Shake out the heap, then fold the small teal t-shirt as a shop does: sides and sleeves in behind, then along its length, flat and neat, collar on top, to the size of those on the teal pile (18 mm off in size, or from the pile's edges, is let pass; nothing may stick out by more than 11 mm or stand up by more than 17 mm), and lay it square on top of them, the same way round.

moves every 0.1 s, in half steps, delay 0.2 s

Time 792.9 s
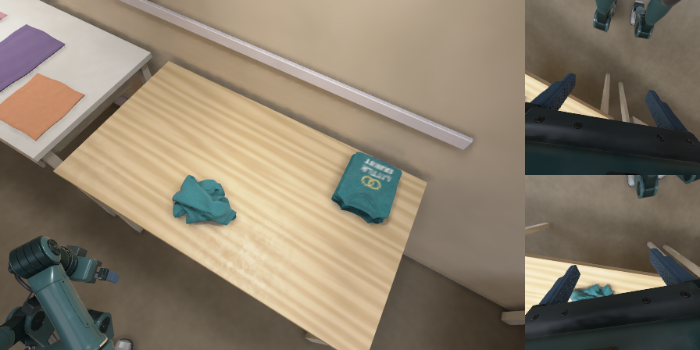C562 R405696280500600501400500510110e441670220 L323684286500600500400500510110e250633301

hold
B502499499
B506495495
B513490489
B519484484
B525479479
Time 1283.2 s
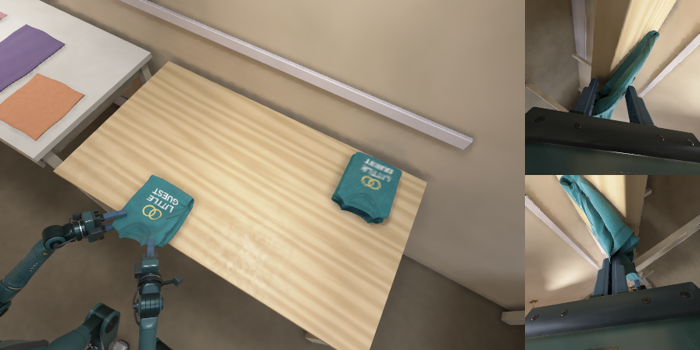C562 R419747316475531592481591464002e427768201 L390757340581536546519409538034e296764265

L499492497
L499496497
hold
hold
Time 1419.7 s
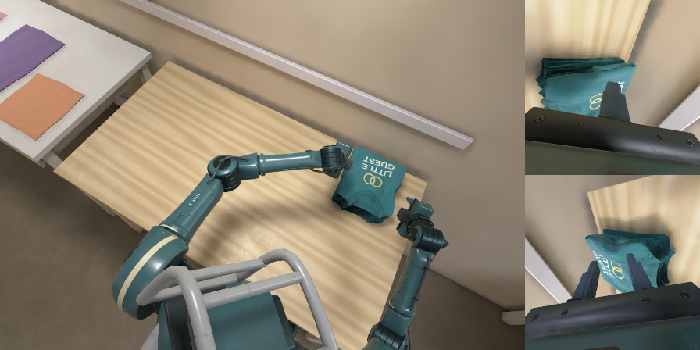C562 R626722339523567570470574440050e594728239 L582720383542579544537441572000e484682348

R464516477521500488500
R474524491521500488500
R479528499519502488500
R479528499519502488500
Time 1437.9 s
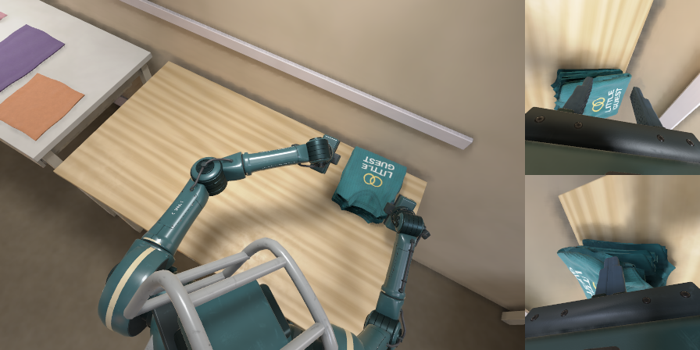C562 R628741350522579558463561430000e597726252 L568713383538582543537444574060e475677342

R510492495
R510494495
R510492497
R513488500
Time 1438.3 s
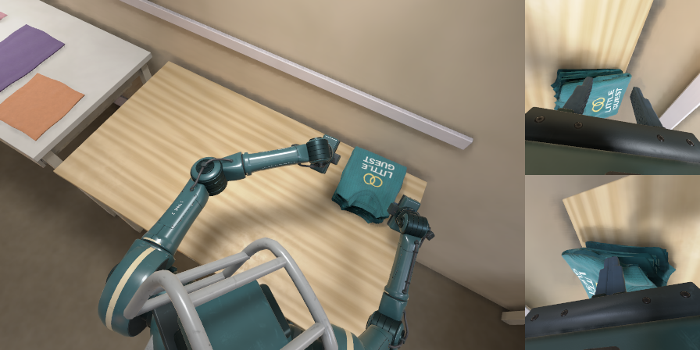C562 R630739349522579558464562430000e598726251 L568713383538582543537444574060e475677342

R514484503
R514482503
R514480503
R513480505
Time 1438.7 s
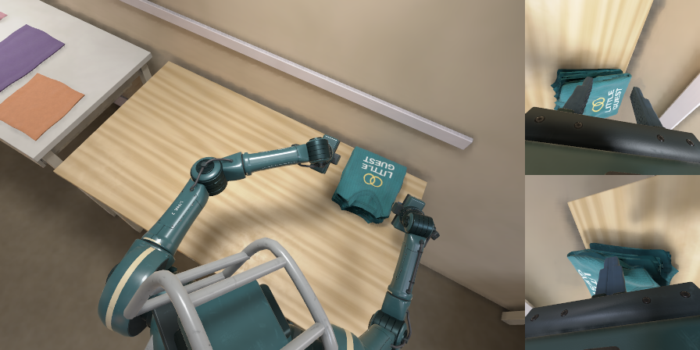C562 R633736349522579558463561430000e600724253 L568713383538582543537444574060e475677342

R514480507
R514482515
R513482524
R513482528
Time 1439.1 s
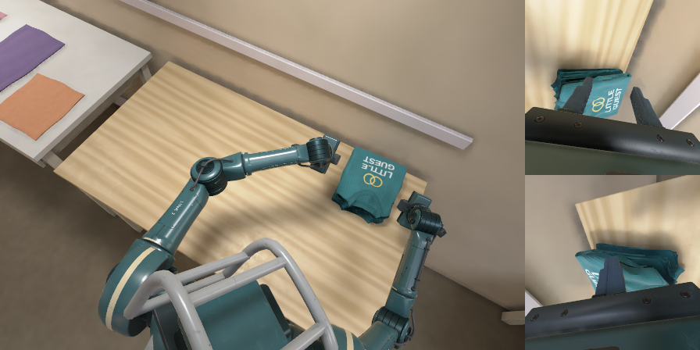C562 R636732350522579558463561430000e601721256 L568713383538582543537444574060e475677342

R513482530
R513484530
R513482528
R513482528
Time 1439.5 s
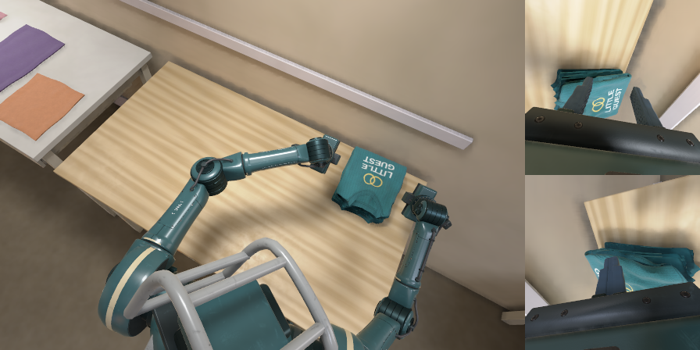C562 R639728356522579558463561430000e602716262 L568713383537582543537444574060e475677342

R512484527
R507490517
hold
hold
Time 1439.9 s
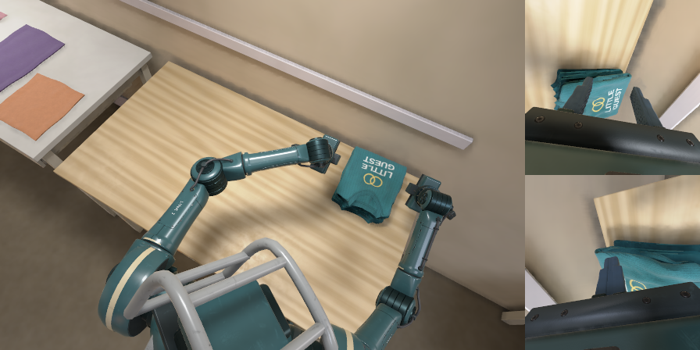C562 R641725362522579558463561430000e602711268 L568713383537582543537444574060e475677342

hold
hold
R508516513
R514534526
R516542533
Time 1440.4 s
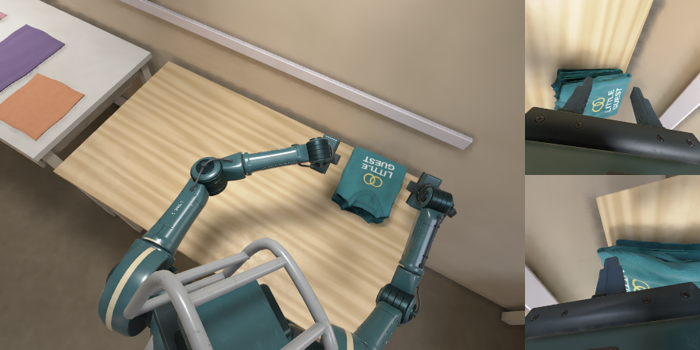C562 R642726363522579558463562430000e602711268 L568712382538582543537444574060e475677342

R515540531
R508530520
R502522507
R499518502
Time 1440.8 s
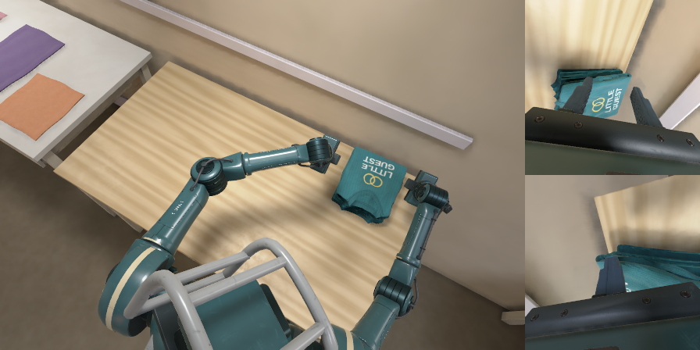C562 R645734369522579558463561430000e600709273 L568713383537582543537444574060e475677342

R500518500
R498516499
R498516499
R499516502
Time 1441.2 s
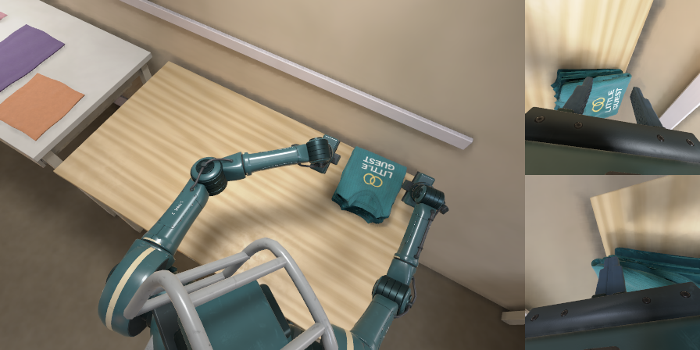C562 R645738369522579558463561430000e599710272 L568713383538582543537444574060e475677342

R499518502
R496512501
R493506502
R492502504
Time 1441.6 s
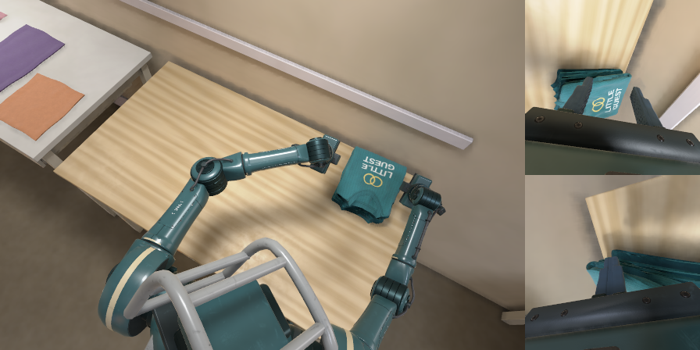C562 R644741369522579558463561430000e598711272 L568713383538582543537444574060e475677342

R494502504
R494502504
R494502504
R492502504
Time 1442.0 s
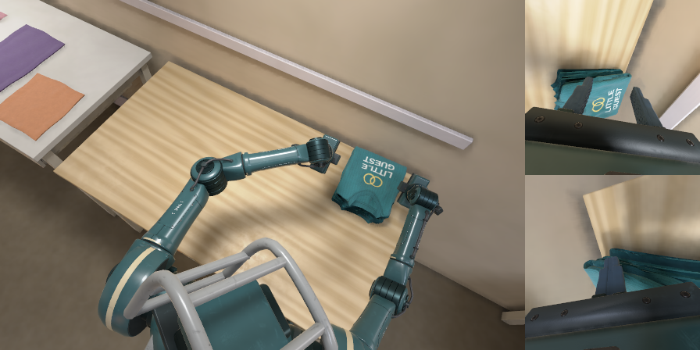C562 R643741370522579558463562430000e598711273 L568713383538582543537444574060e475677342

R492502504
R493504502
R495502502
R495502502
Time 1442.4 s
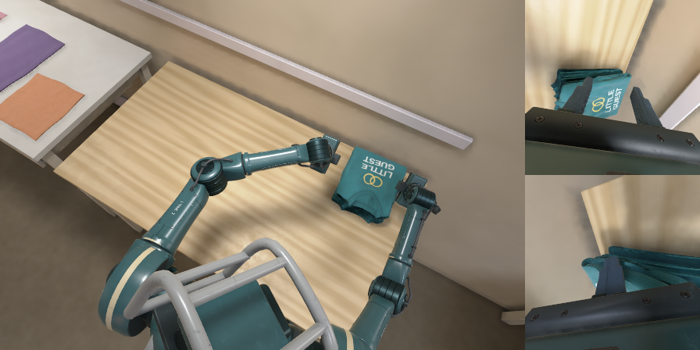C562 R642742371522579558463562430000e597712273 L568713383538582543537444574060e475677342

R494502504
R494502504
R495502502
R495502502
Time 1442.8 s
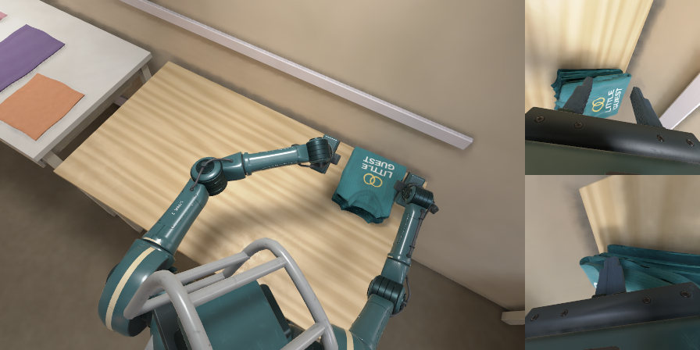C562 R640742372522579558463562430000e597712273 L568713383538582543537444574060e475677342

R492504504
R492502504
R492502504
R492504504
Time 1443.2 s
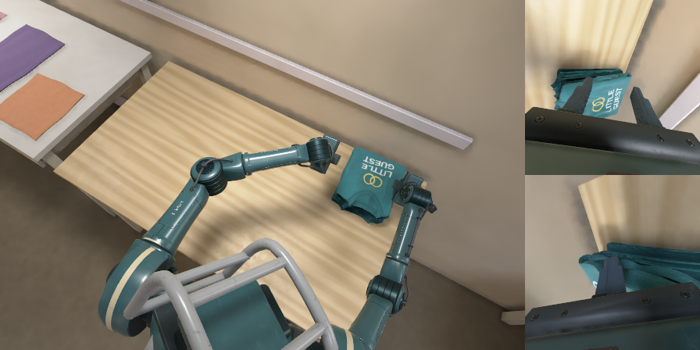C562 R639742372522578558463562430000e596713274 L568712383538582543537444574060e475677342

R494504504
hold
hold
R497502501
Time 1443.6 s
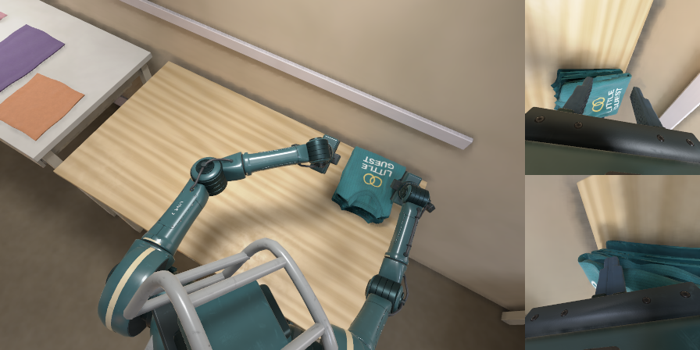C562 R638742373522578558463562430000e596713274 L568712382538582543537444574060e475677342

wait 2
R497502501
R495502502
R494502504
R494502504
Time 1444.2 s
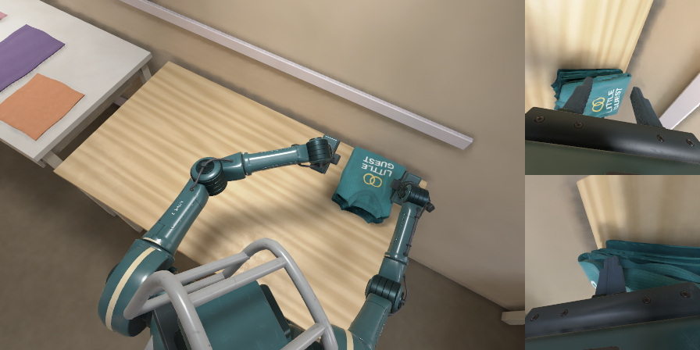C562 R638742373522578558463562430000e596713274 L568713383538582543537444574060e475677342

R494502504
R495502502
hold
hold
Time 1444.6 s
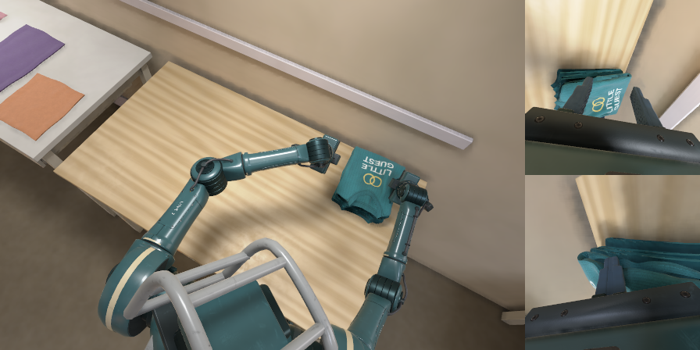C562 R637742374522578558463562430000e595713274 L568712383538582543537444574060e475677342

hold
R500498500
R502494501
R502492501
R504490499
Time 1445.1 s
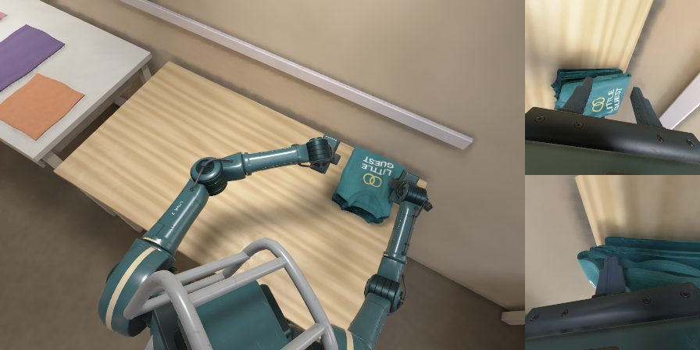C562 R637742374522579558463561430000e595713274 L568713383538582543537444574060e475677342

R506490496
R508492494
R508494494
R510492495
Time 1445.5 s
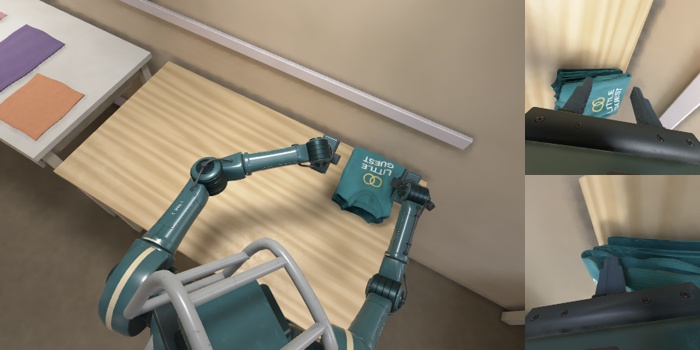C562 R638740373522579558463562430000e596712274 L568713383538582543537444574060e475677342

R510492495
R508492494
R508494494
R510494495
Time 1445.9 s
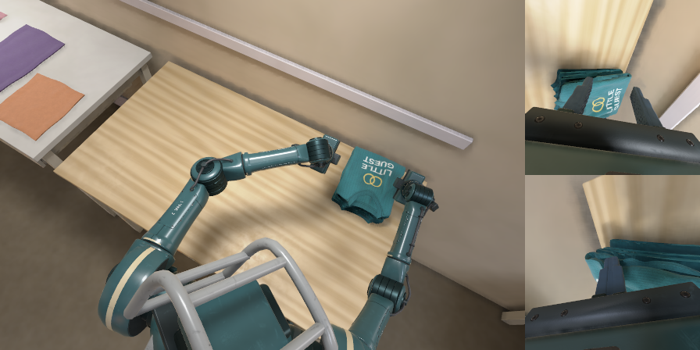C562 R639739372522579558463561430000e597711274 L568713383538582543537444574060e475677342

R510492495
R508492494
R508488490
R508482488
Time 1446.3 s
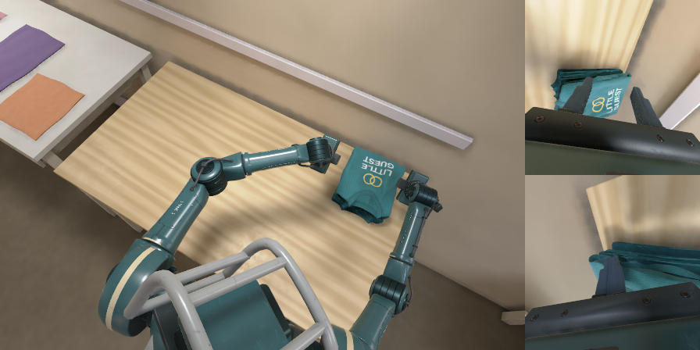C562 R641737371522579558463562430000e598711273 L568713383538582543537444574060e475677342

R509480486
R508480488
R507482487
R505480487
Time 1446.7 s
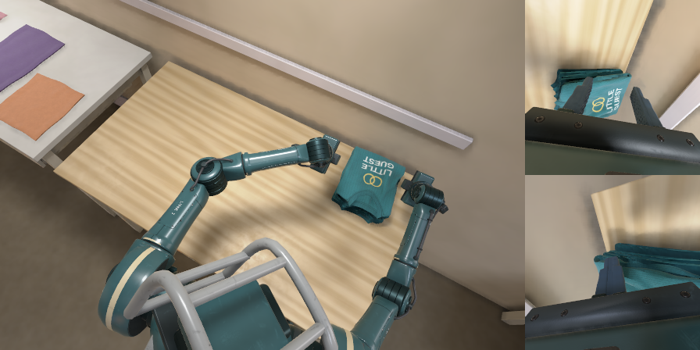C562 R643733368522579558463562430000e600710271 L568713383538582543537444574060e475677342

R490476480500498500500e500510487
R473470474
R464466470501498503500
R464466470
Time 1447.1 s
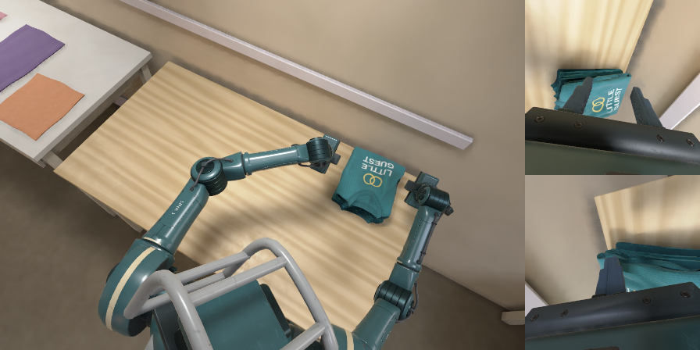C562 R641728364522578558464562430000e601712268 L568712383538582543537444574060e475677342

R462468470
R461466471501498503500
R462466470
R465468473
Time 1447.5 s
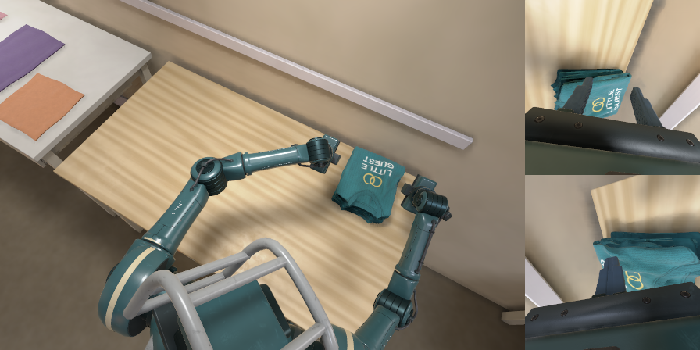C562 R633721357520578559464562430000e601715264 L568713383538582543537444574060e475677342

R478480484
R491492495
hold
hold
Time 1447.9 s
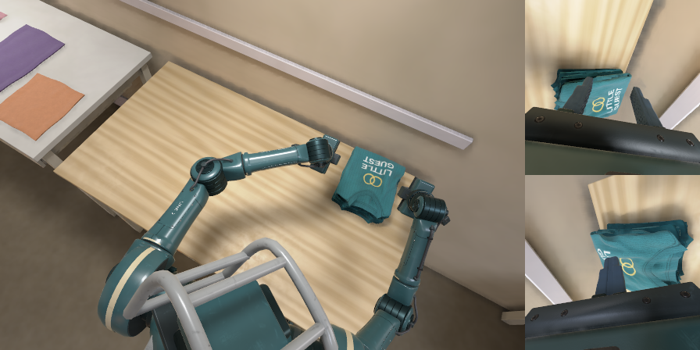C562 R628716353520578559464562430000e601716262 L568713383538582543537444574060e475677342

R486510480513500494540
R470518458524500487540
R464522445529500483540e471570401
R464518447531500483540e463564400
R463520449531500483540e455556399
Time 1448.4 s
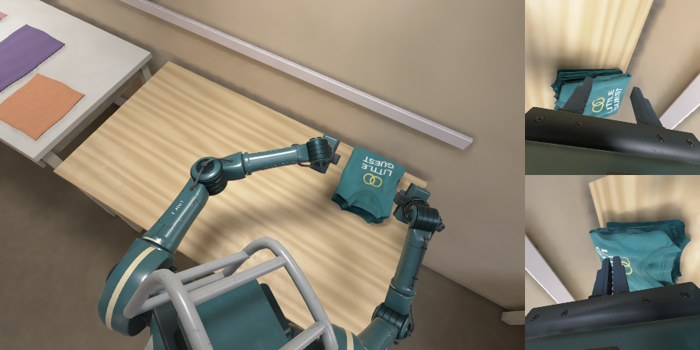C562 R624718348524570567468571438013e598726249 L568713383538582543537444574060e475677342

R462522451529500483540
R465532462529500485540
R470540477529500485540
R472544484527502484540
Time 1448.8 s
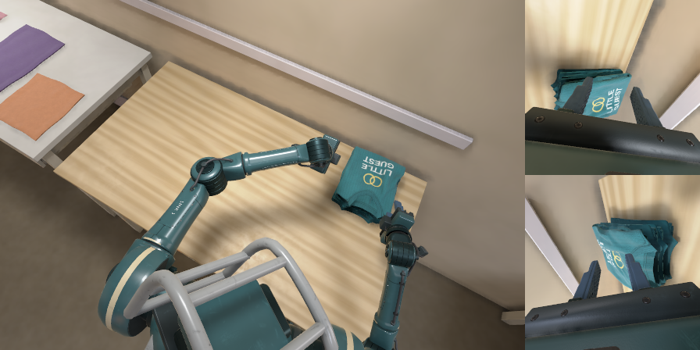C562 R616723337531549581478587456049e588737227 L568712383538582543537444574060e475677342

R471546486526502486540
R469546485528500487539
R472542484526500486500
R481526489516500491500
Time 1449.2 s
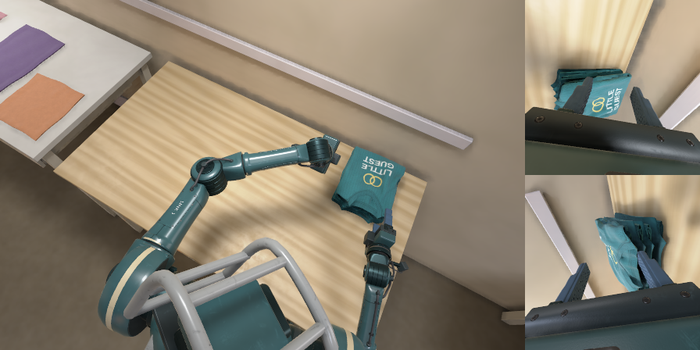C562 R610732333536528589487596475085e572742215 L568713383538582543537444574060e475677342

hold
R500500500
R500502500
R501498503
